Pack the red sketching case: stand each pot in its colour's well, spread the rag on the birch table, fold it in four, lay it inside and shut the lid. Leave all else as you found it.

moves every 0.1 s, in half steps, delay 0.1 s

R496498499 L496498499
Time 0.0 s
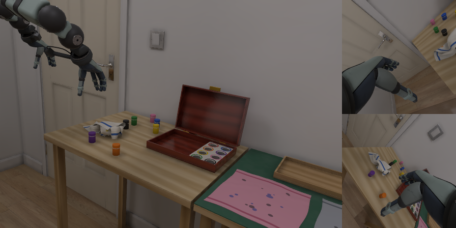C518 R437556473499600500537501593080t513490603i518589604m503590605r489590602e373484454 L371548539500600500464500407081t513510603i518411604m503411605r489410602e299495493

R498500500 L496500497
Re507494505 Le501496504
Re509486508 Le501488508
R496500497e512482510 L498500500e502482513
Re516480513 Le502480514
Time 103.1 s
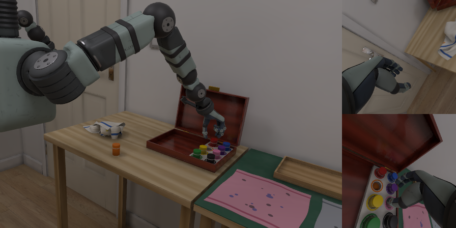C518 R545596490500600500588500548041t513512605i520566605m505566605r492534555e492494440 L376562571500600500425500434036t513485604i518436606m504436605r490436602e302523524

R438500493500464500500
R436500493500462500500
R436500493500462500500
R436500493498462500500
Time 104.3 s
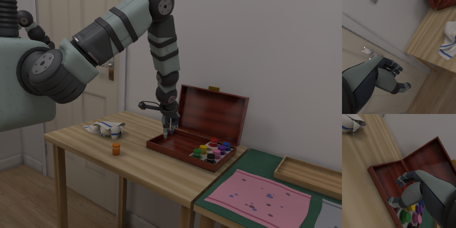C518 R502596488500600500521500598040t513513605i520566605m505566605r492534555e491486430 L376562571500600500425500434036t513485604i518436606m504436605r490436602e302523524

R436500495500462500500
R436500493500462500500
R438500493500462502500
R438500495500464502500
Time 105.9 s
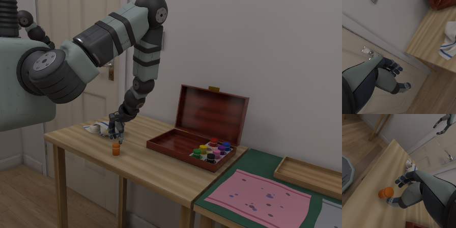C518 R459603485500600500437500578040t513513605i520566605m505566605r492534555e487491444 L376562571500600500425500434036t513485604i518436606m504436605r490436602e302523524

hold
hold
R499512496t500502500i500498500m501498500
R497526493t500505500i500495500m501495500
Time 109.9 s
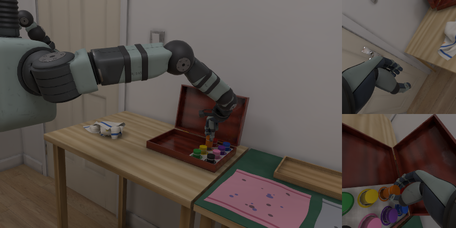C518 R548601498500600500489500599022t513522604i520556605m505556605r492536547e506519433 L376562571500600500425500434036t513485604i518436606m504436605r490436602e302523524

hold
hold
hold
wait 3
R498504498
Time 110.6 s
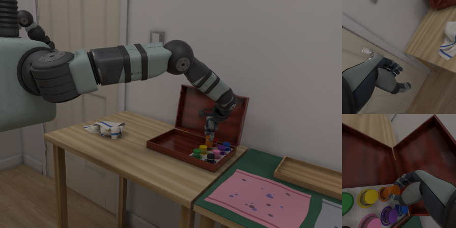C518 R548601499500600500489500599022t513522604i520556605m505556605r492536547e506519433 L376562571500600500425500434036t513485604i518436606m504436605r490436602e302523524

R497514495
R497520495t500514496
R499522496
R500520498
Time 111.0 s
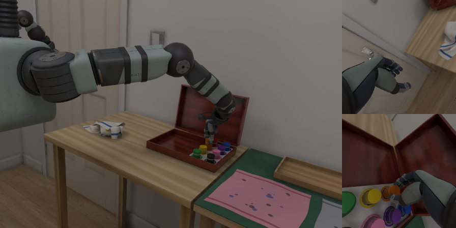C518 R548605498500600500489500599022t512522604i520556605m505556605r492536547e507521434 L376562571500600500425500434036t513485604i518436606m504436605r490436602e302523524

R498516500
R498510500
hold
R498500498
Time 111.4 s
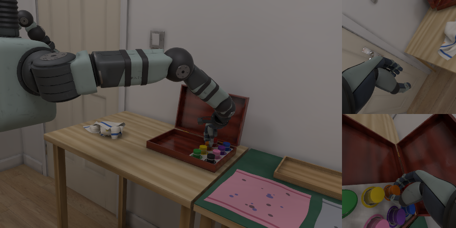C518 R548607498500600500489500599022t512521604i520556605m505556605r492536547e507524434 L376562571500600500425500434036t513485604i518436606m504436605r490436602e302523524

hold
hold
Rt501511498i499495499m500495499 L505504495500494500500t500498500i500502500m500501500r500502500
R498498498t500504500i500498500m500498500 L512512490500486500500t500497499r500503500
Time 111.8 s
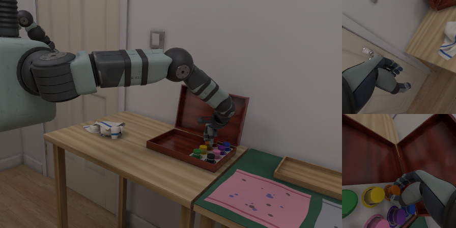C518 R548607498500600500489500599022t512521604i520556605m505556605r492536547e507524434 L377562570500600500426500433036t513485604i518437606m504437605r490436602e302523524

Rt500499500i500501500m500501500 L521520485500478500500t501488498i500508499m500503500
R500498498 L528526480500470500500t500499500i500501499m500502500
R500496498i500501500 L532530479502466500500t500493499i500505499m500502500
R498494498t500499500i500501500m500501500 L532532477502464500500t499504501i500497500m500500501
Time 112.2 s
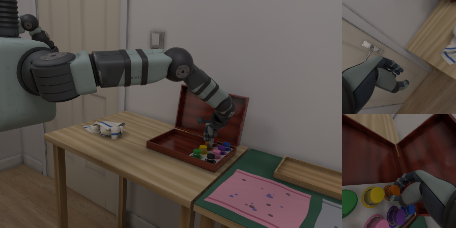C518 R548607498500600500489500599025t512519605i520558605m505557605r492536547e507524434 L382568567500600500442500419026t513479604i518441605m504439605r490438602e306518526

R498478498t500497500i500503500m500503500 L533532475500464500500
R494460497t500493500i500506500m500507500r500499502 L532532477500464500500
R471448491500506500500t501494500i500507500m500507500r500499504 L532532477500464498500
R442446484500512500500t501496500r500499504e482408475 L532532477500464498500m500500499e597442523
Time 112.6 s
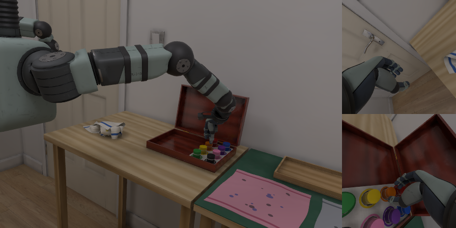C518 R546600498500600500491500600036t512514605i520563605m505563605r492535549e506515433 L390575563499600500466500406030t512482604i518439605m504439606r490438602e321505532

R416456479500516500500r500499505 L530532477498464498500e613438514
R401470475500520500500m501501500r500499504 L530532477500464498500e623444507
R397476474498522500500r500499504 L532532477500464500500e630458502
R397478474498522500500 L532532477500462500500e629472494
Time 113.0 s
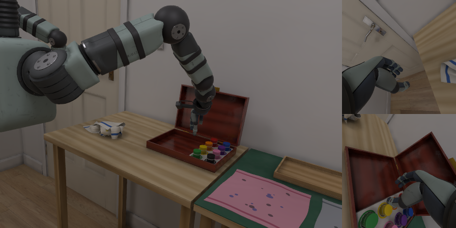C518 R526592493500600501506499600040t513513605i520566605m505565605r492534554e499494426 L397583558499600500493500400030t512482604i518439605m504439605r490438602e347493534

R399480476498520500500 L532532479500462498500e624482485
R404482477500518500500 L532532479500464498500e617492480
R428484483500514500500 L532532479500464500500e610502477
R451490489500508502500 L532532477500464500500e597516480
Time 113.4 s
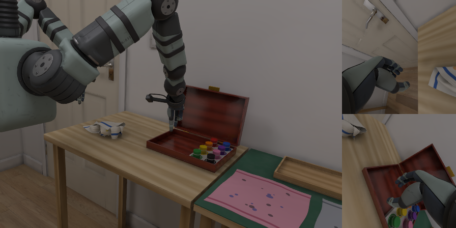C518 R506588489501600501520499598040t513513605i520566605m506565605r492533555e491483423 L405590553499600500521500402030t512482604i518439605m504439605r490438602e373491530

R477496494500504502500 L532530479500466498500e583520478
L528528480500468498500e573520476
R498498500 L521522483500476500500e552518483
L512514488500484500500
